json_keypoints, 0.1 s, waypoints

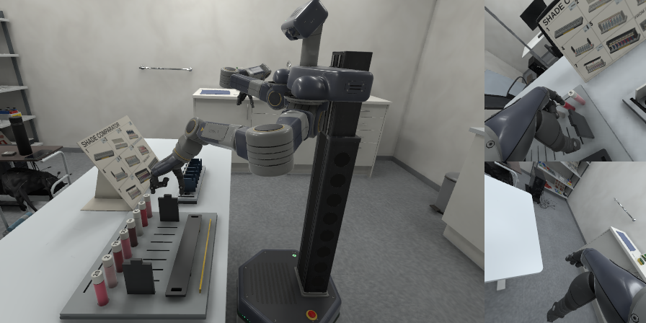R 222 -671 265, 0 0 -100, 77 -64 0, 96, tips 15 -12 123, 21 106 124, 4 106 125, -13 107 122, -28 104 102. L 501 220 136, 0 0 -100, -100 0 0, 52, tips 15 -1 125, 15 -93 126, 6 -44 74, -10 -40 66, -22 -39 60. Base. Camera 288 955 550, -3 -92 -38, -100 2 4
{"right": {"points": [221.7, -671.1, 385.5, 177.6, -633.8, 265.4, 266.4, -708.5, 265.6], "thumb": [15.0, -12.0, 123.1], "index": [21.1, 105.6, 124.2], "middle": [4.0, 106.3, 125.3], "ring": [-12.5, 106.7, 121.6], "little": [-28.1, 104.4, 102.2]}, "left": {"points": [500.7, 219.7, 255.9, 465.1, 219.6, 135.8, 537.1, 219.6, 136.0], "thumb": [14.8, -1.1, 124.6], "index": [14.8, -92.6, 125.6], "middle": [6.4, -43.7, 74.3], "ring": [-9.7, -40.4, 65.7], "little": [-21.7, -39.4, 59.5]}, "base": [0.0, 0.0, 0.000]}

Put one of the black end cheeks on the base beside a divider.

{"right": {"points": [221.6, -671.1, 384.9, 177.5, -633.7, 264.8, 266.2, -708.4, 265.0], "thumb": [14.9, -12.0, 123.1]}, "left": {"points": [501.5, 218.2, 231.9, 465.7, 219.0, 111.8, 538.2, 219.1, 112.0], "thumb": [14.8, -0.5, 124.5], "index": [14.8, -92.8, 125.6], "middle": [6.4, -43.7, 74.4], "ring": [-9.8, -40.3, 64.9], "little": [-21.3, -39.3, 58.9]}, "base": [0.8, -0.6, 0.000]}
